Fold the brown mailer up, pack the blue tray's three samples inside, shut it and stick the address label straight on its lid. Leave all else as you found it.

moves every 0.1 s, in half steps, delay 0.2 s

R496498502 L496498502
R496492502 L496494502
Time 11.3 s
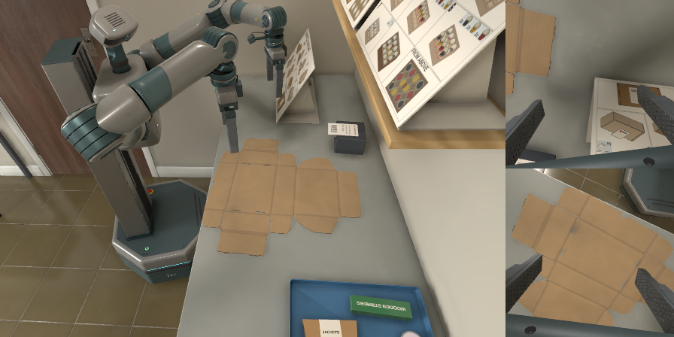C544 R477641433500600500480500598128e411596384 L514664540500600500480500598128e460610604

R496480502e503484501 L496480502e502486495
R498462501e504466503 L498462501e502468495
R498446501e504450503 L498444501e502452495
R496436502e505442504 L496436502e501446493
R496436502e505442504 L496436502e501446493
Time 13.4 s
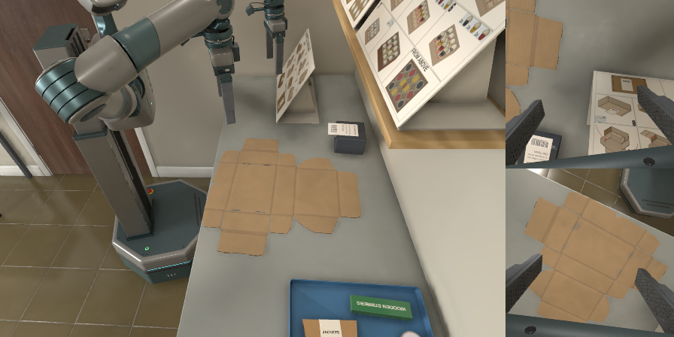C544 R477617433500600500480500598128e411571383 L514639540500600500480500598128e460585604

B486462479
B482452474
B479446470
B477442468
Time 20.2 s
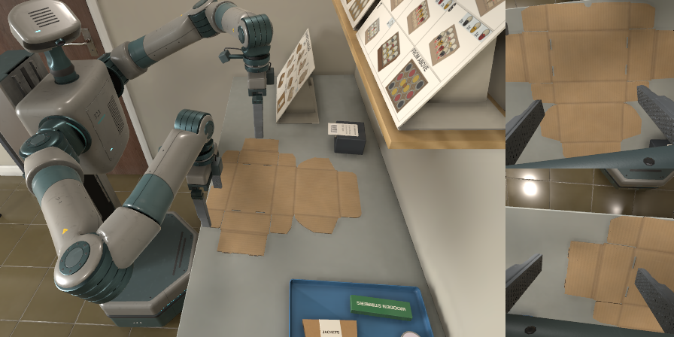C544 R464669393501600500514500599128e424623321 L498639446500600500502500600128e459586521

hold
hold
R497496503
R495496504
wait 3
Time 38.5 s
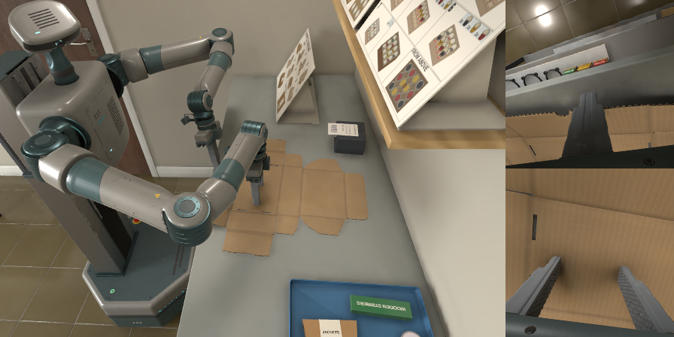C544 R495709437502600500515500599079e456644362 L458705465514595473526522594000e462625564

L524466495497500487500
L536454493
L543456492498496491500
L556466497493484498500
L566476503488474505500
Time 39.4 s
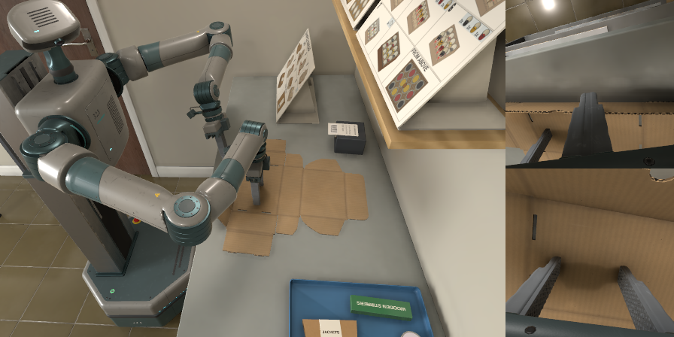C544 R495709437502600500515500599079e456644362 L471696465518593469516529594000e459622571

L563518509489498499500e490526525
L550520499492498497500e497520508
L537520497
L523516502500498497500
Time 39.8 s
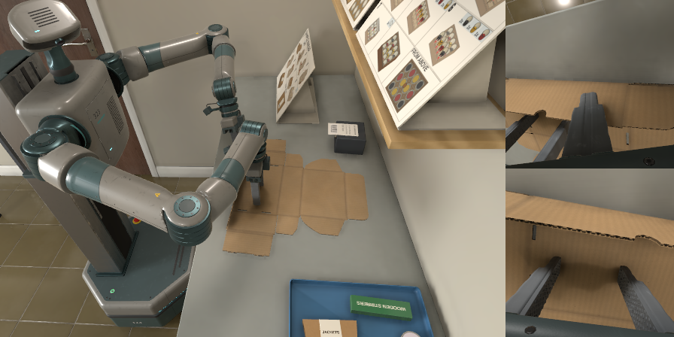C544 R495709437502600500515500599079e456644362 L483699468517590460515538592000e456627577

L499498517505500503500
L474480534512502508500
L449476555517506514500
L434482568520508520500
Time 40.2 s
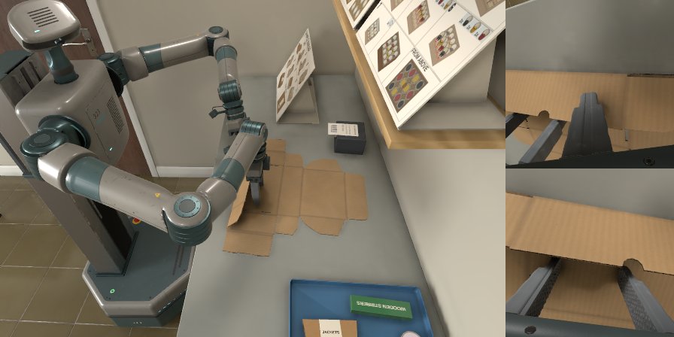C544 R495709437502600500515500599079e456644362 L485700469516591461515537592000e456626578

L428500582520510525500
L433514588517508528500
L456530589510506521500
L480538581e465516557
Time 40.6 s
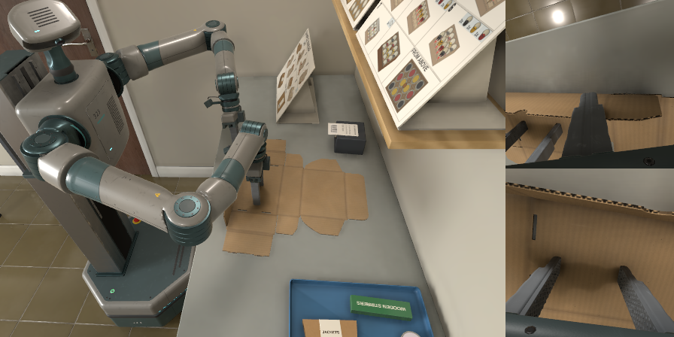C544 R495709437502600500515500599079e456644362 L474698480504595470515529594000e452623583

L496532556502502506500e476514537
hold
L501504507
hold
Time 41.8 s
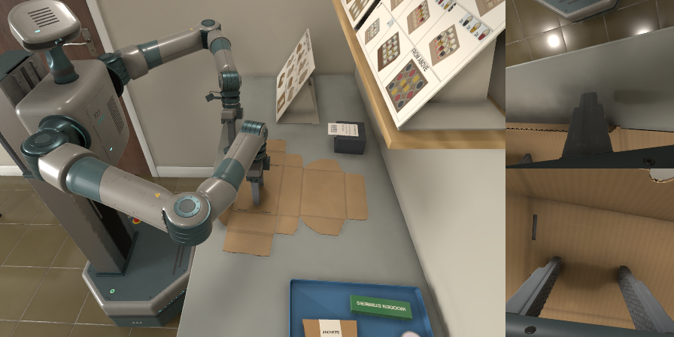C544 R495709437502600500515500599079e456644362 L470703493496596473515528595000e448625591

L534490502500502500500
L568478502
L588470492
L585470476499502498500
L574478454493502501500
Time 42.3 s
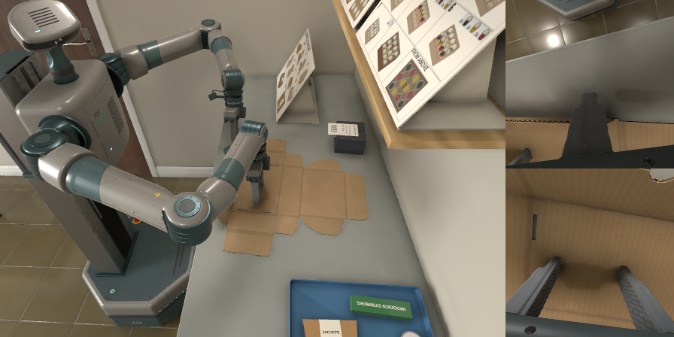C544 R495709437502600500515500599079e456644362 L476701493495596473516528595000e449625589

L561488433487500501500
L544500419483500502500e531520447
L524512412480500501500e526526454
L497522415481500503500
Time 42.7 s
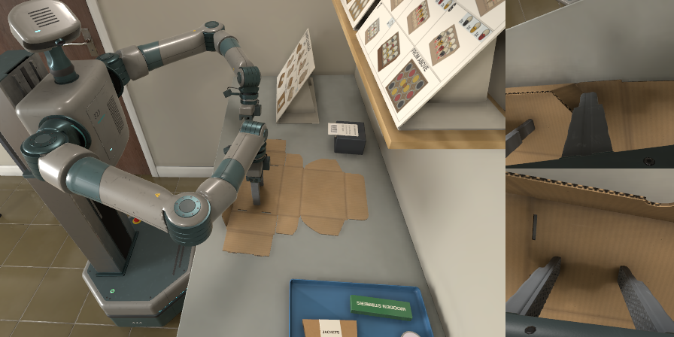C544 R495709437502600500515500599079e456644362 L489698486494595468516532593000e454626580

L478528423483498502500
L462528438487498501500
L454526453
L455520470
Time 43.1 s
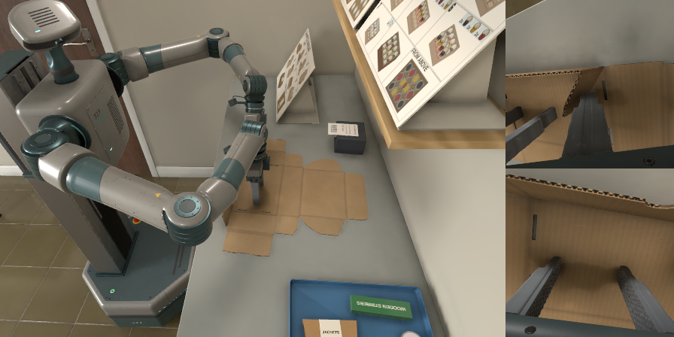C544 R495709437502600500515500599079e456644362 L489701472493591459515542590000e457631575

L467512484
L502494493
L535476504
L567454516503500500500
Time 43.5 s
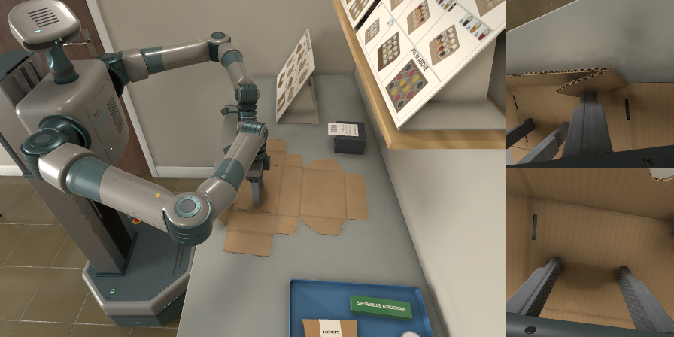C544 R495709437502600500515500599079e456644362 L483704466493590457515544589000e458633574

L585444527510502499500
L603458530519504497500e519458452
L614482528527506495500
L618504538534506494500
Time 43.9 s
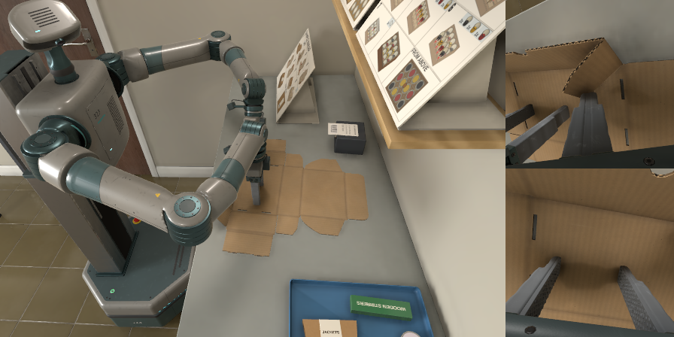C544 R495709437502600500515500599079e456644362 L494697470493591460516541590000e460628571

L615518553537506494500
L610522571539506493500
L604526582537508491500
L598530585537508491500
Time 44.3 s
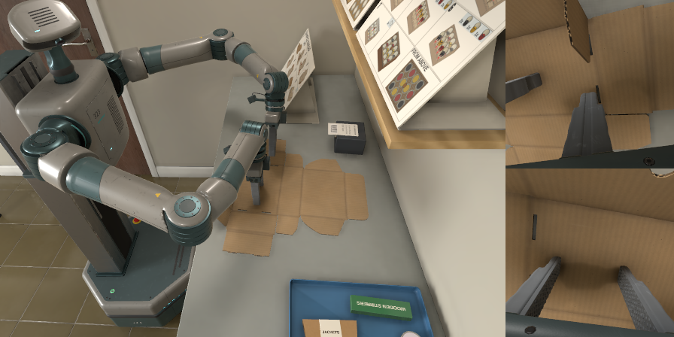C544 R495709437502600500515500599079e456644362 L513698477494597477520523595000e464624557

L588538580533506492500
L564544558524504495500
L537544537517502496500
L516532518
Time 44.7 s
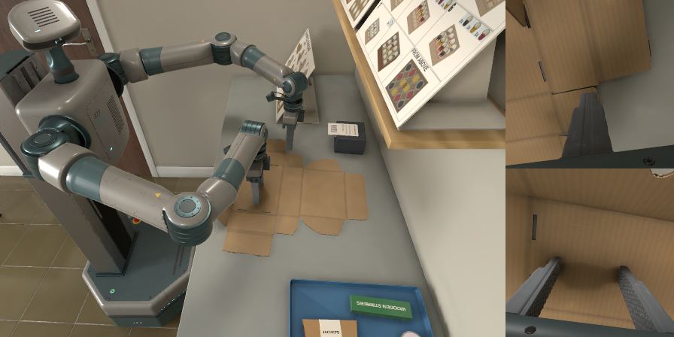C544 R495709437502600500515500599079e456644362 L529703491496600497525504597000e467625546

L507518508
L501506502
hold
hold
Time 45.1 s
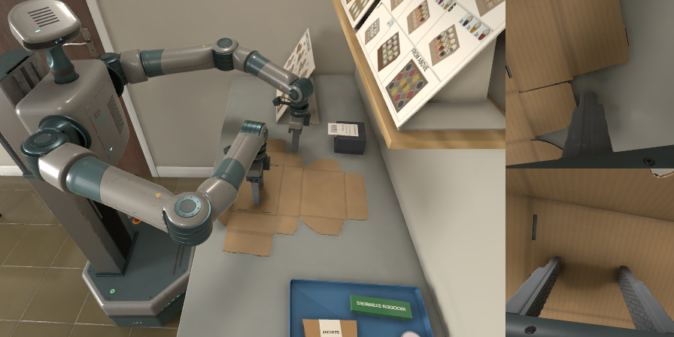C544 R495709437502600500515500599079e456644362 L532708495497600503525498597000e467627544

hold
L500508494
L499516490
L498516486
L497510484
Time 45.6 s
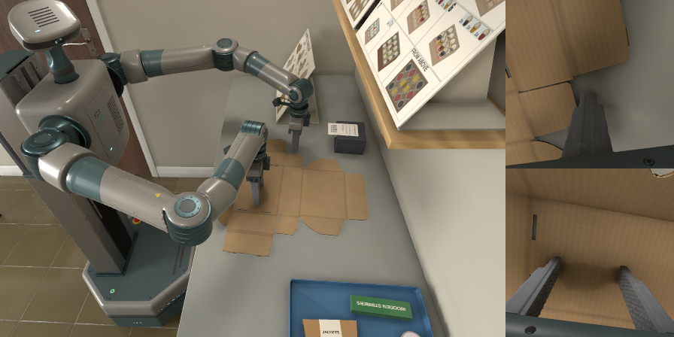C544 R495709437502600500515500599079e456644362 L532709494497600503525498597000e468628543

L497502487
L499500490497502497500
L499500493494502487500
L500498494488502474500
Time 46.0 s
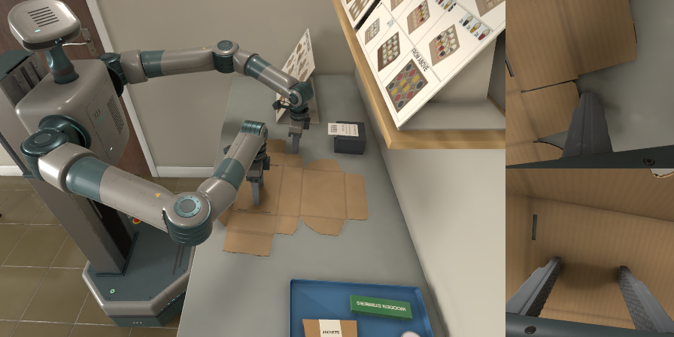C544 R495709437502600500515500599079e456644362 L532710492498600503525498597000e468629542

L500496494484500463500e484480585
L499496496483498462500
L498496494486492472500
L495496494489484488500
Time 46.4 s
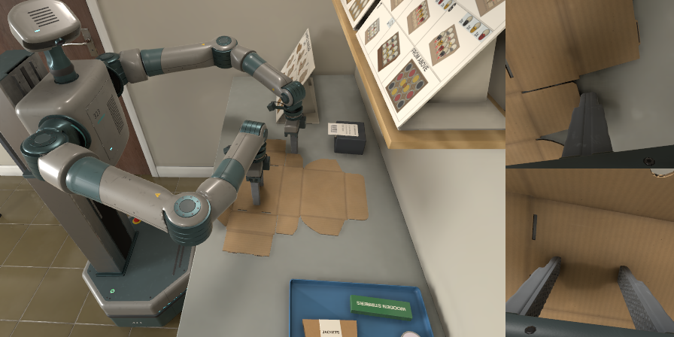C544 R495709437502600500515500599079e456644362 L532710492513599498525499597000e465625555

L493498492493478498500
L493496492491476502500
L495492494484484503500
L495484491477492504500
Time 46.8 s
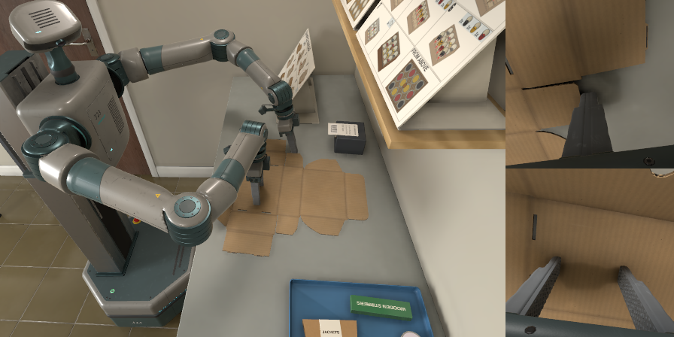C544 R495709437502600500515500599079e456644362 L532710492523597495516501599000e464625559

L494476490473498505500
L494470487473500505500
L495476488480500504500
L495486491487500503500
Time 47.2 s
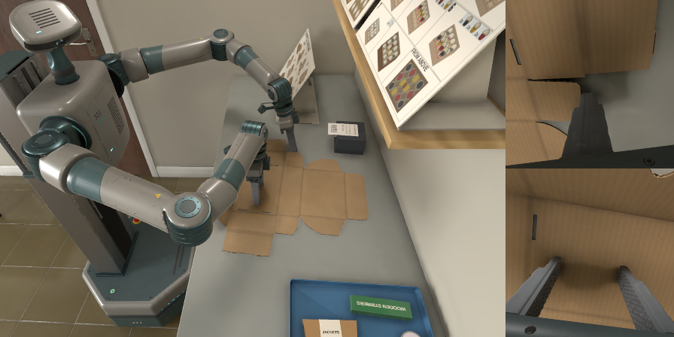C544 R495709437502600500515500599079e456644361 L532707491522596484510514599000e462626565

hold
hold
hold
L494486487493500501500
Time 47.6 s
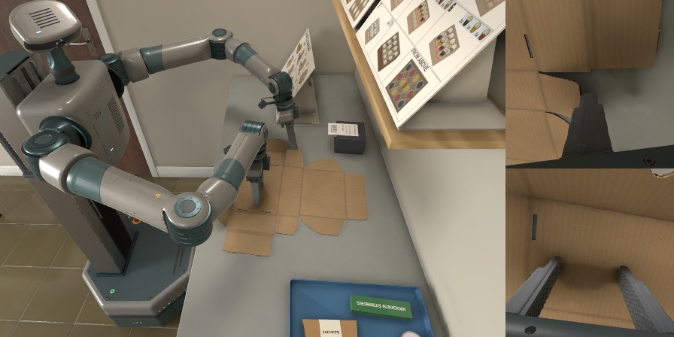C544 R495709437502600500515500599079e456644361 L532704491521595478510521597000e461627568

L492472478489500502500
L491460468487500503500
L489460460491502505500
L489466448496512514500
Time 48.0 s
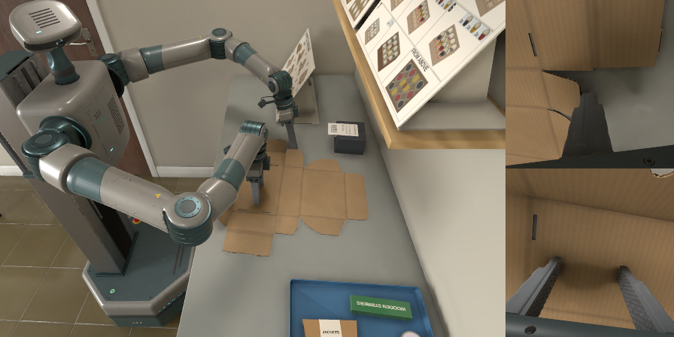C544 R495709437502600500515500599079e456644361 L531702489521594474510524597000e460626569

L490474437501522523500
L488482428501520523500
L484490424
L482504425
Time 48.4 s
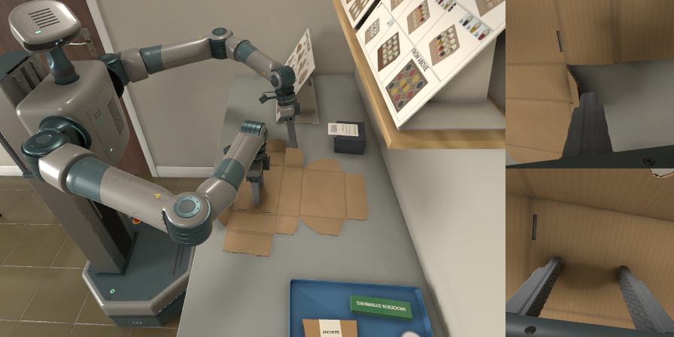C544 R495709437502600500515500599079e456644362 L530696481511595471515527595000e464625558

L485516428
L487530434
L488542441
L490548455503500500500e506520458
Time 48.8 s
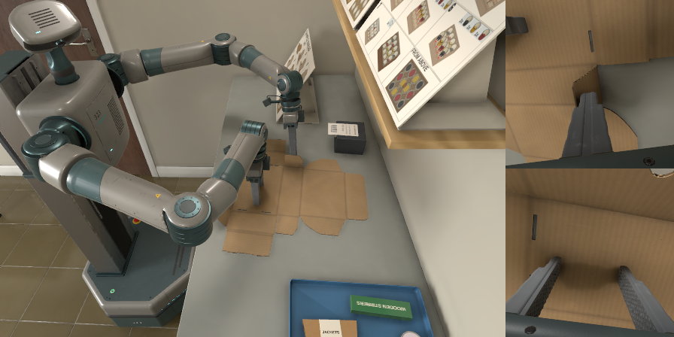C544 R495709437502600500515500599079e456644362 L528697468506595471516528595000e466627549

L492550467504500499500
L494542481
L496530490
L499516496
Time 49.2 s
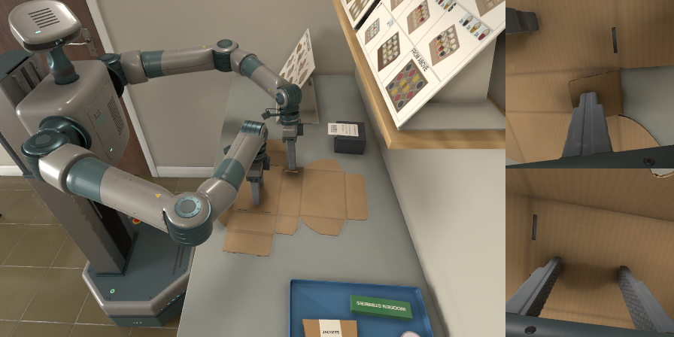C544 R495709437502600500515500599079e456644362 L527705461506596472516526595000e468630543

L499502498
L500476503502500499500
L501446507504500499500
L504410520507500499500
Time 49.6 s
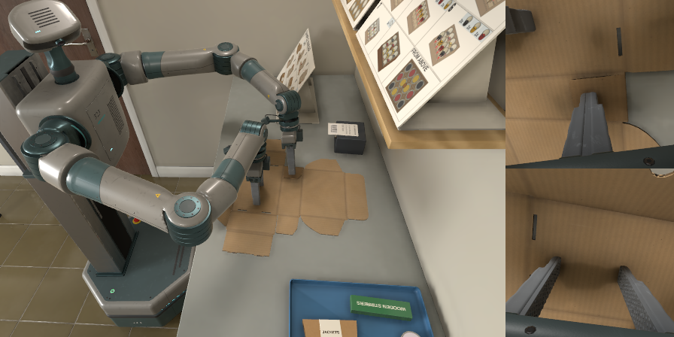C544 R495709437502600500515500599079e456644362 L527707460506596473516526595000e468630542

L505392536510500499500
L495402571511502501500
L482430604514506504500
L470466630515506505500e480466584
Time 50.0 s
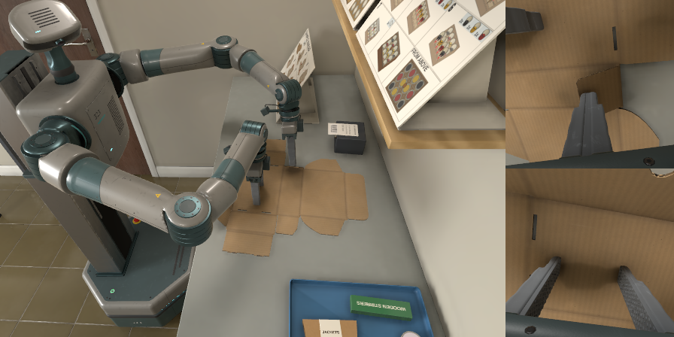C544 R495709437502600500515500599079e456644362 L527693464507597477516522596000e467620545

L461494638518506505500e475476590
L455516640518506505500e472486593
L449530640519508507500
L451540638518508508500
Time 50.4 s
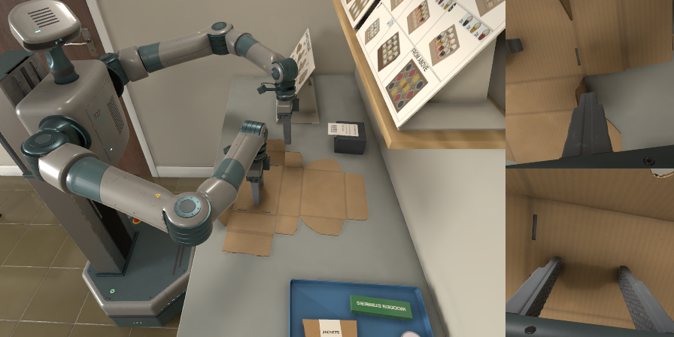C544 R495709437502600500515500599079e456644362 L521687485505599486519513597000e462615561

L453550634518508508500
L460566625517506507500
L467580608517506507500
L478580575512504505500
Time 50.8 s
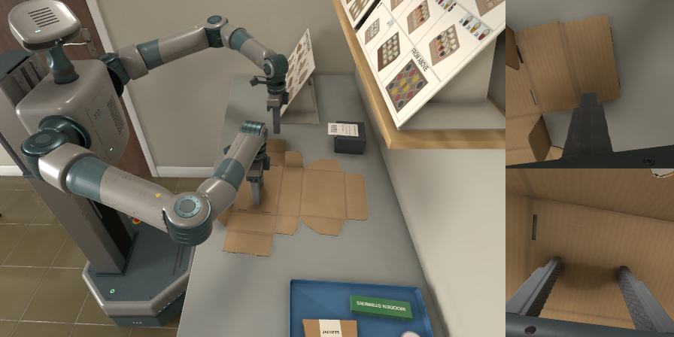C544 R495709437502600500515500599079e456644362 L513694508500600495523504597000e456617576

L487570543
L495546515
hold
hold
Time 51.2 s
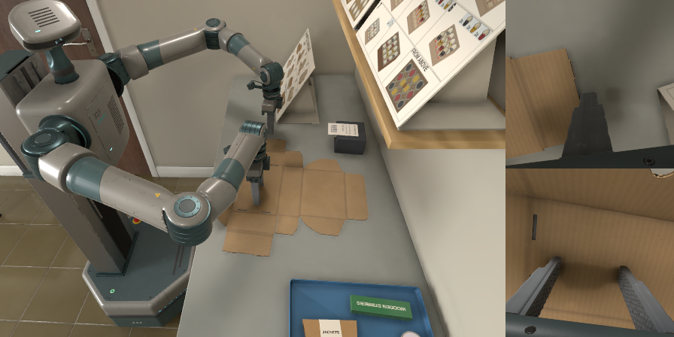C544 R495709437502600500515500599079e456644362 L509707520497600502525499597000e454623580

hold
hold
L498506494
L498512489
L496512483503500500500
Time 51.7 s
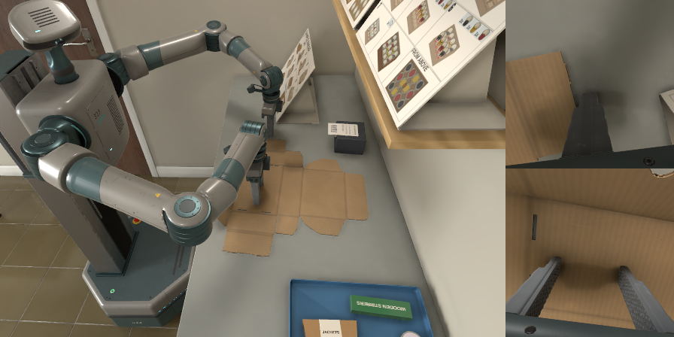C544 R495709437502600500515500599079e456644362 L509709520497600502525499597000e454623580

L497508481e508498482
L497502484
L498500489499500498500
L499500493494500487500
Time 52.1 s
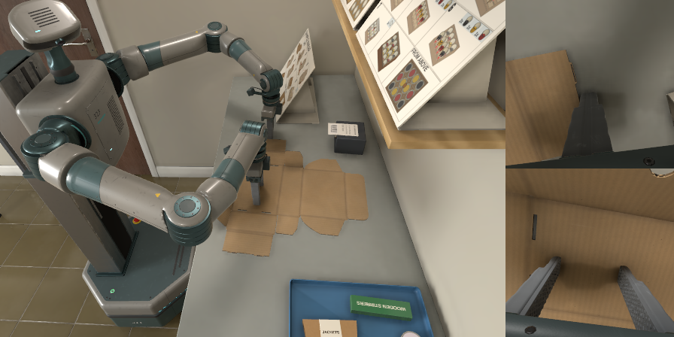C544 R495709437502600500515500599079e456644362 L508710518497600503525498597000e456623578

L498498494488500474500
L500496494484502463500
L499494493484500461500
L498496494488494474500
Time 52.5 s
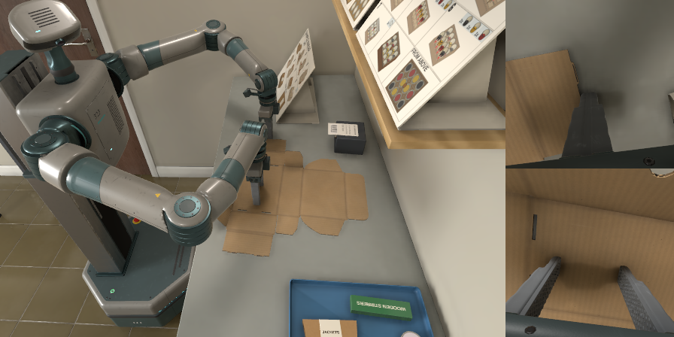C544 R495709437502600500515500599079e456644362 L508710518510599499525498597000e452623584

L496496493489484488500
L493498492490478498500
L493496492490476501500
L495490491480484504500
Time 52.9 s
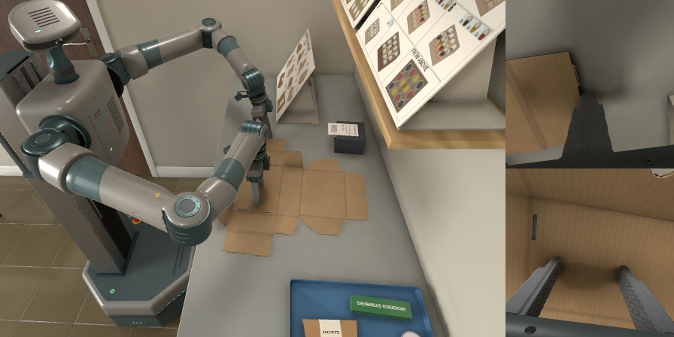C544 R495709437502600500515500599079e456644361 L508710518522597495517501598000e448624590

L494482490467492508500
L495472486456498507500
L494466484454500505500
L497470484466500503500e469516538
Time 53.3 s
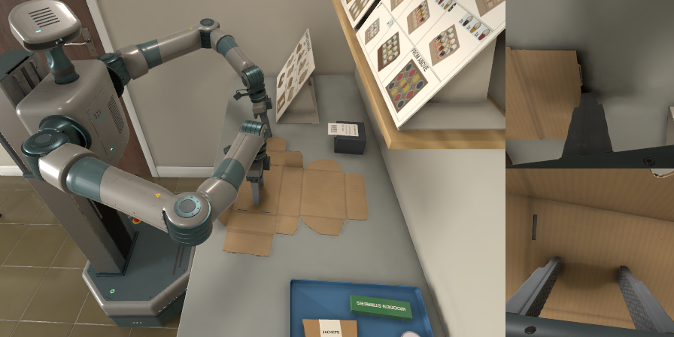C544 R495709437502600500515500599079e456644361 L508707517521596482510517598000e443626596

Le485506519
hold
L498498491
hold
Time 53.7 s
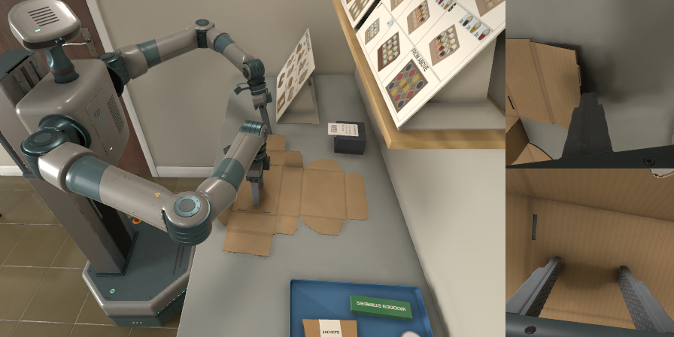C544 R495709437502600500515500599079e456643361 L507704516520593468509531595000e439628601

hold
L496488483481500503500
L493474474466500506500
L491464465457500506500
